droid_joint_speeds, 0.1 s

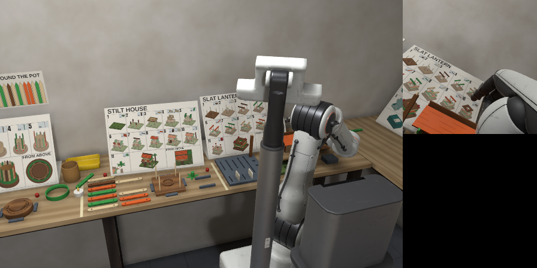R joints 58 2 127 78 77 -142, 539 -277 157, 69 16 -71, 72 -3 69, 84, tips 22 -5 177, 22 138 179, 9 62 105, -14 58 94, -30 55 85. Torso joints 312. Base. Camera -648 489 871, 85 -25 -46, -28 -96 -1

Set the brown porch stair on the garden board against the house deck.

[-0.18, -0.13, -0.58, -0.57, -0.79, 1.49, 0.48, 0.000, 0.050, 0.003, -0.001, -0.023, 0.010, 0.000, 0.000, 0.000, 0.000, 0.000, 0.000, 0.000, 0.000, 0.000, 0.000, 0.000, 0.000, 0.00]
